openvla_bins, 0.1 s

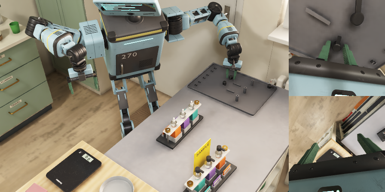R -300 -37 1721, 6 78 63, 95 -23 20, 110. L 561 -126 2234, 6 77 63, -92 -21 34, 35. Base. Camera 1362, -6 -77 -63

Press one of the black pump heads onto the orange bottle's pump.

128 128 128 128 128 128 255 128 128 128 128 128 128 82 128 128 128
